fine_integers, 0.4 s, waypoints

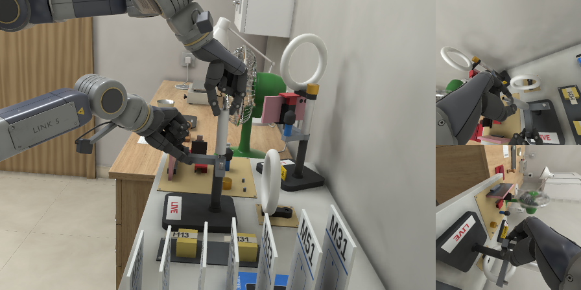R 546 86 133, 74 19 -64, -25 97 0, 6, tips 15 32 124, 16 62 126, 7 45 62, -10 43 56, -22 41 51. L 613 100 241, 1 0 -100, -83 -56 -1, 7, tips 16 -31 124, 16 -63 125, 7 -45 63, -10 -43 56, -22 -42 51. Camera 734 -658 453, -15 92 -35, 98 20 9
54606,8640,13306,-2919,22552,1336,647,1502,3180,12449,1567,6160,12563,650,4493,6230,-1002,4305,5628,-2182,4136,5126,61296,9986,24111,-27699,14644,-99,738,1625,-3122,12438,1578,-6254,12521,654,-4465,6284,-1015,-4278,5628,-2206,-4212,5115

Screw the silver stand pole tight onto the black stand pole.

54623,8646,13290,-2931,22556,1327,0,1627,4419,12109,1747,5015,12207,648,4496,6222,-1014,4331,5613,-2137,4114,5114,61280,10027,24560,-27703,14656,-54,0,1682,-4533,12035,1787,-4810,12048,649,-4468,6276,-1064,-4315,5680,-2172,-4217,5106
